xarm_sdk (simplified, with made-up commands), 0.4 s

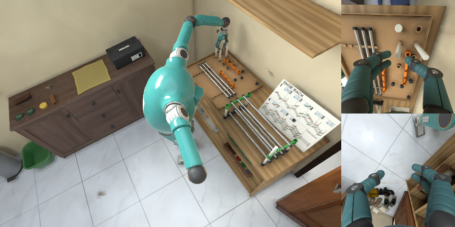R 124 -393 636, -1 2 -100, 34 94 2, 59, tips 0 -39 145, 12 37 146, -12 37 146. L 380 629 890, -7 -4 -100, 87 48 -8, 30, tips 0 24 145, 12 -23 147, -12 -23 147. Base. Camera 156 -817 2115, -14 53 -84, 99 4 -14
right.set_servo_cartesian([123.9, -392.6, 636.1, 179.0, -0.9, 160.0])
right.set_gripper_position(398)
right.move_thumb(0.0, -38.7, 145.3)
right.move_index(11.5, 37.5, 146.3)
right.move_middle(-11.5, 37.5, 146.3)
left.set_servo_cartesian([380.1, 629.5, 889.7, -175.4, 0.0, 118.9])
left.set_gripper_position(199)
left.move_thumb(0.0, 23.9, 145.5)
left.move_index(11.5, -22.8, 146.7)
left.move_middle(-11.5, -22.9, 146.6)
base.move(0.0, 0.0, 0.0)

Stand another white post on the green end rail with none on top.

right.set_servo_cartesian([123.6, -392.6, 636.2, 178.9, -0.9, 160.2])
right.set_gripper_position(402)
right.move_thumb(0.0, -39.0, 145.3)
right.move_index(11.5, 37.8, 146.3)
right.move_middle(-11.5, 37.8, 146.3)
left.set_servo_cartesian([380.0, 628.3, 873.0, -175.4, 0.0, 118.9])
left.set_gripper_position(139)
left.move_thumb(0.0, 20.5, 145.4)
left.move_index(11.5, -19.5, 146.7)
left.move_middle(-11.5, -19.6, 146.6)
base.move(0.1, -0.1, 0.0)
